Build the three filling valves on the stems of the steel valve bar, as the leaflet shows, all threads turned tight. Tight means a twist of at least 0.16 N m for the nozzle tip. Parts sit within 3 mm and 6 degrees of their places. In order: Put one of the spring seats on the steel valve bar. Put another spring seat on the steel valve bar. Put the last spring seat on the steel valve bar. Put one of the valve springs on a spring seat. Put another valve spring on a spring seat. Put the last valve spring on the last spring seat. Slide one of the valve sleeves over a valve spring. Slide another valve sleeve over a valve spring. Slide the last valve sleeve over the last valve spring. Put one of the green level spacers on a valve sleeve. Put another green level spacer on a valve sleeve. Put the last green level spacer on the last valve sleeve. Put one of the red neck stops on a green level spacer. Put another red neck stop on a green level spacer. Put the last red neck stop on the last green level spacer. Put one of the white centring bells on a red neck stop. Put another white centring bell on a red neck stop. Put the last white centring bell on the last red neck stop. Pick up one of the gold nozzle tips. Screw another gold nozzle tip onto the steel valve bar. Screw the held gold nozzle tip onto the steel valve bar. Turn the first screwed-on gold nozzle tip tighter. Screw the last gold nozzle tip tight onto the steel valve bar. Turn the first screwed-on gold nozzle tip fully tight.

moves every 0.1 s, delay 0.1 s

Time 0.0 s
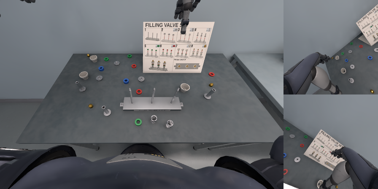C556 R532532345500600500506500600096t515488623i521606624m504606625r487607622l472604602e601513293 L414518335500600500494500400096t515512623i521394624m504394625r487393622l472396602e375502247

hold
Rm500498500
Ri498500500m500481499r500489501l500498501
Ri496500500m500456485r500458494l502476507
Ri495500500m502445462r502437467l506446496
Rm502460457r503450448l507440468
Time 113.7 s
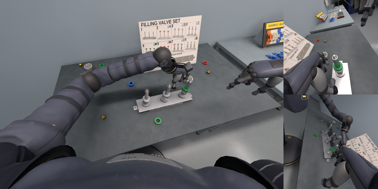C556 R596576306500600498405501530048t516504623i515590626m506544574r490540566l478540559e638548230 L549601333522594474423500436029t515484607i516422608m506456574r490460566l479461560e442577317

R456527491499490501500t500506489i501491484 L454504523499496500500e460499495
R456526492499490501500t500505493i501497493 L455504523499495500500
R456526492499490501500t500502499i500500501 L455505524500495500500
R456525491499489500500t500505499i500498501m500500498r500500499l501500499e498493527 L454505524500495500500
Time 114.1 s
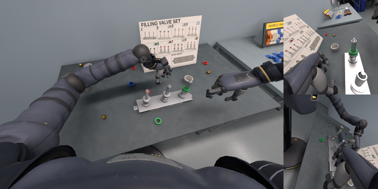C556 R574589302500600496401500513031t516515608i516578608m506544574r490540566l478540559e638547238 L527603344524594475429500430029t515484607i516422608m506456574r490460566l479461560e421578314

R455525491499489500500t499500500i500499499m501500500r500501500l501500500e496492532 L454504523500495500500
R455524491499490501500t500502500i501496498m500500499r500500499l500500499e494492537 L454504523500495500500
R455523491499490501500t500504500i501495498m500500497r500500497l500500497 L454505524500495501500
R455523492499490500500t501499499i500501500m500500501r500500501l500500501 L455504524500495501500
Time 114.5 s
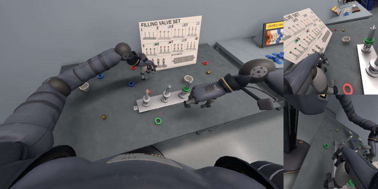C556 R555600298501600494400500497027t516517608i516575608m506544573r490540565l479540558e636544254 L507605355526594477434500425029t515484607i516422608m506456574r490460566l479461560e408578308

R454523492499490500500t500498499i499503500m500500502 L455505524500495500500
R453522491499490501500t500497499r500500502l500500502e477498553 L454505524500496500500
R453521491499490501500 L454505523500495500500
R455519492499491500500 L455504523500495500500
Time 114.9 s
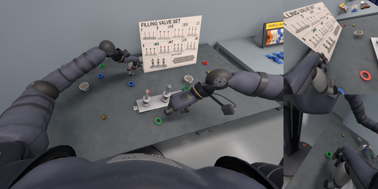C556 R534611294502600492402500481029t516517607i516577608m506544574r490540566l479539559e625543278 L487607365527594479440500420029t515484607i516422608m506456574r490460566l479461560e399577303

R464515493500493500500 L455505524500495500500
R475511495500495501500 L455505524500495500500
R487506498500497501500 L455505523500495500500
L455505522500495501500e491495495
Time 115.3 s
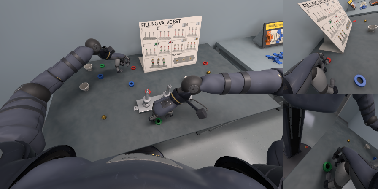C556 R521617291503600491404500472029t516516607i516577608m506544574r490540566l478539559e616546290 L467609376529594481446500416029t515484607i516422608m506456574r490460566l479461560e394576299

L455506523500495501500e494494498
L455507523500495500500
L455507523500495500500
L455508523501495501500
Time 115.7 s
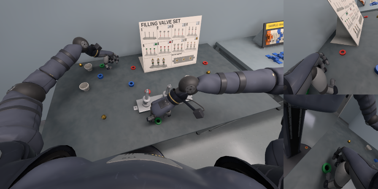C556 R520617291502600491404500471029t516516607i516577608m506544574r490540566l478539559e616546291 L450612385530594483452500412029t515484607i516422608m506456574r490460566l479461560e392575299

L456508524501495501500
L458508522500495500500
L466506518500496500500
L476505512
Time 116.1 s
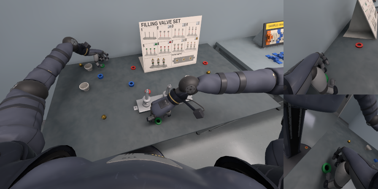C556 R520617291502600492404500471029t516516607i516577608m506544574r490540566l478539559e616546291 L430615395532594485458500409029t515484607i516422608m506456574r490460566l479461560e395573302

L487502507501499501500
hold
L500499500500499501500
hold
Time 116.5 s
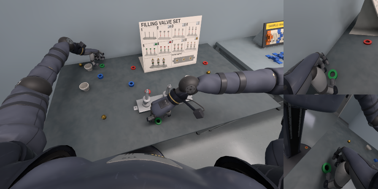C556 R520617291502600492404500471029t516516607i516577608m506544574r490540566l478539559e616546290 L424616398532594486460500408029t515484607i516422608m506456574r490460566l479461560e398572305

L500500500500500500500
hold
hold
R500508499
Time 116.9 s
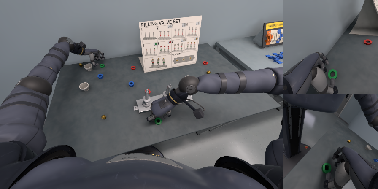C556 R520617291502600491404500471029t516516607i516577608m506544574r490540566l478539559e616546290 L424617398531594486460500408029t515484607i516422608m506456574r490460566l479461560e398572305

R500516499t500501500e498504503
R500518499t500503499i500497499m500500499r500500499
R501516500t500502500i500498500m499500500r499500500
R500510500t500502499i500497499m500500499r500500499
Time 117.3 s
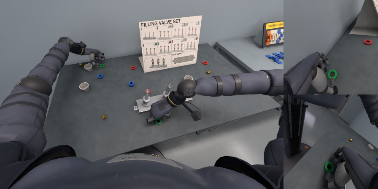C556 R520622291503600491404500471027t516518607i516577608m506544574r490540566l478539559e615548292 L424616398531594486460500408029t515484607i516422608m506456574r490460566l479461560e398572305

Rt501500500i500500501m500500501r500500501
Rt500499500i500501500
Rt501503500i501496500
Rt501504500
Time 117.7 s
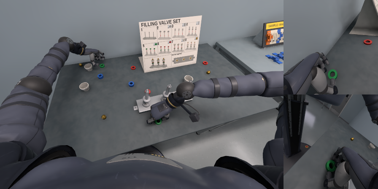C556 R520625291502600491404500471025t516519606i516575608m506544575r490540566l478539559e614549292 L424616398531594486460500408029t515484607i516422608m506456574r490460566l479461560e398572305

Ri500495500
Rt500502500i500495500
hold
Rt499498500i500499500m500500499r500500499
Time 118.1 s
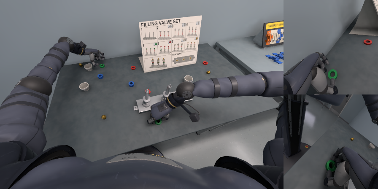C556 R520624291502600491404500471019t517522606i517569608m506544575r490540566l478539559e614549292 L424616398531594486460500408029t515484607i516422608m506456574r490460566l479461560e398572305

Rt500502499i501497498m500500497r500500498l501500499
Rt500505499i501495498r500500497l501500497
R500498500500501500500i501495498m500500497r500500497
R500490500500504500500t501507498i501493498m500500497r500500497l500500497
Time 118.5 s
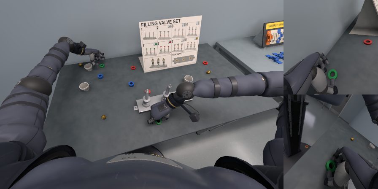C556 R520624291502600491404500472018t517523606i517568607m506544572r490540564l479540557e614549292 L424616398531594486460500408029t515484607i516422608m506456574r490460566l479461560e398572304

R500480500500507500500m500500497r500500497
R501469502500511500500i501492498m500500497r500500497l500500498
R502461505500515500500m500500497r500500497l501501498e512476485
R504460509500517500500m500500497l501501498e511475483
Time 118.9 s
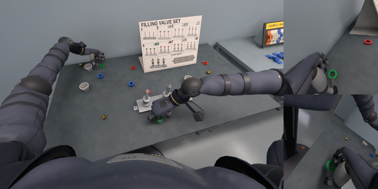C556 R521614291501600491401500484018t517523606i517569608m506544568r490540560l479540555e617545289 L424616398531594486460500408029t515484607i516422608m506456574r490460566l479461560e398572304

R506461514500517500500m500500497r500501497l500501498e511478482
R508464520500516499500
R510467525500516499500m500501497l500501498
R511469529500517500500
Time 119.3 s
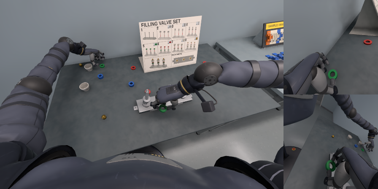C556 R523598299500600492400501510018t517523607i517569608m506544565r490541557l479541552e622535281 L424617398531594486460500408029t515484607i516422608m506456574r490460566l479461560e398572305

R512470531500517500500r500501499l500501499
R512472531500516500500
R511475530500516500500e501488493
R510482527500516500500r499502499e501489494
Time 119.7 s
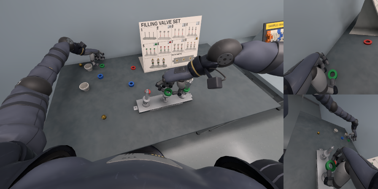C556 R528585312497600492406500534018t517523607i517569608m506545563r490542556l478542551e625531276 L424617398531594486460500408029t515484607i516422608m506456574r490460566l479461560e398572305

R509489522500516500500e500493496
R507498515500512500500e500497498
R504504508500508500500
R501504503
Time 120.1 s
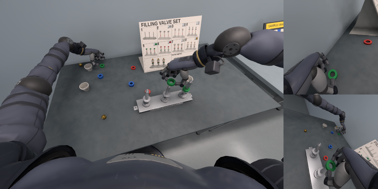C556 R532582321495600492416500554018t517523607i517569608m506545563r490543556l478542551e625528274 L424616398531594486460500408029t515484607i516422608m506456574r490460566l479461560e398572305

R500501500501502500500
hold
hold
R500507501500500499500 L500508499
